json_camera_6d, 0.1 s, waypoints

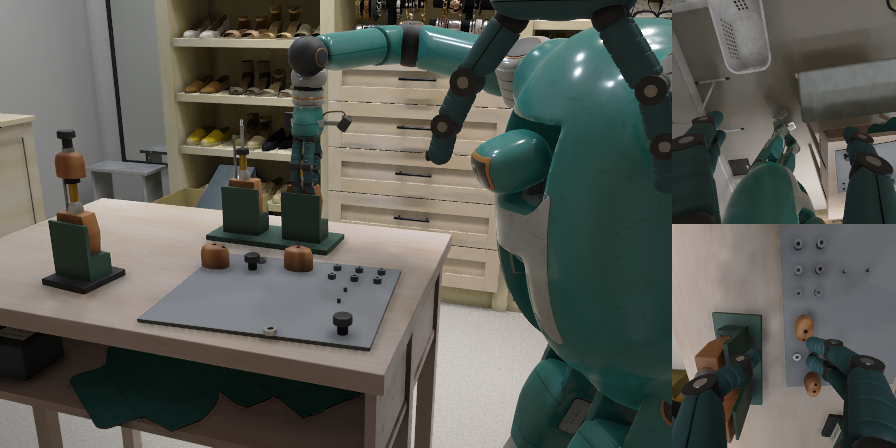R -52 -80 1209, 0 95 31, -23 30 -92, 48, tips 0 -33 146, 12 32 147, -12 32 146. L 142 -47 423, 0 95 30, -87 -15 47, 126, tips 0 75 145, 12 -74 147, -12 -74 147. Base. Camera 466, 0 -95 -31
{"right": {"position": [-0.052, -0.080, 1.209], "rotation": [0.973, 0.075, -0.220, -0.233, 0.303, -0.924], "gripper": 0.048, "thumb": [0.000, -0.033, 0.146], "index": [0.012, 0.032, 0.147], "middle": [-0.012, 0.032, 0.146]}, "left": {"position": [0.142, -0.047, 0.423], "rotation": [-0.489, 0.266, -0.831, -0.872, -0.146, 0.467], "gripper": 0.126, "thumb": [0.000, 0.075, 0.145], "index": [0.012, -0.074, 0.147], "middle": [-0.012, -0.074, 0.147]}, "base": [0.000, 0.000, 0.000]}

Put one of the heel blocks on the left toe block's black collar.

{"right": {"position": [-0.072, -0.014, 1.199], "rotation": [0.963, 0.089, -0.254, -0.269, 0.300, -0.915], "gripper": 0.048, "thumb": [0.000, -0.033, 0.146], "index": [0.012, 0.033, 0.147], "middle": [-0.012, 0.032, 0.146]}, "left": {"position": [0.142, -0.048, 0.423], "rotation": [-0.494, 0.265, -0.828, -0.870, -0.151, 0.470], "gripper": 0.126, "thumb": [0.000, 0.075, 0.145], "index": [0.012, -0.074, 0.147], "middle": [-0.012, -0.074, 0.147]}, "base": [0.000, 0.000, 0.000]}
